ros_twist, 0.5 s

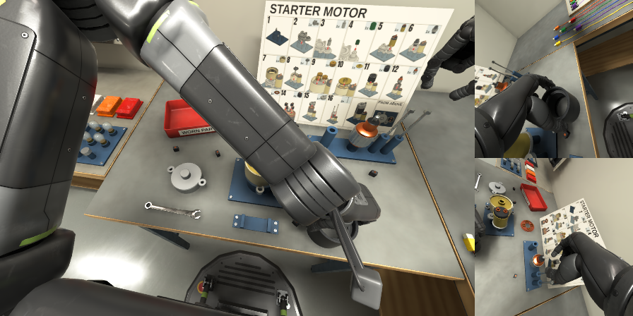R 461 -273 1063, 0 0 -100, 56 83 0, 14, tips 15 27 124, 15 68 125, 7 44 74, -10 40 66, -21 39 60. L 264 -152 883, 0 0 -100, -36 93 0, 84, tips 15 2 125, 24 -98 125, 6 -98 125, -10 -40 66, -22 -39 59. Base. Camera 138 11 1267, 53 12 -84, 17 -98 -3

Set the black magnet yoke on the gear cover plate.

right_twist: {linear: {x: 0.000, y: 0.000, z: 0.000}, angular: {x: 0.00, y: 0.00, z: 0.00}}
right_gripper: {position: 0.014}
right_thumb: {thumb_x: 0.000, thumb_y: 0.000, thumb_z: 0.000}
right_index: {index_x: 0.000, index_y: 0.000, index_z: 0.000}
right_middle: {middle_x: 0.000, middle_y: 0.000, middle_z: 0.000}
right_ring: {ring_x: 0.000, ring_y: 0.000, ring_z: 0.000}
right_little: {little_x: 0.000, little_y: 0.000, little_z: 0.000}
left_twist: {linear: {x: 0.000, y: 0.000, z: 0.000}, angular: {x: 0.00, y: 0.00, z: 0.00}}
left_gripper: {position: 0.076}
left_thumb: {thumb_x: 0.000, thumb_y: 0.002, thumb_z: 0.000}
left_index: {index_x: 0.000, index_y: 0.013, index_z: 0.000}
left_middle: {middle_x: 0.000, middle_y: 0.011, middle_z: 0.001}
left_ring: {ring_x: 0.000, ring_y: 0.000, ring_z: 0.000}
left_little: {little_x: 0.000, little_y: 0.000, little_z: 0.000}
cmd_vel: {linear: {x: 0.000, y: 0.000}, angular: {z: 0.000}}
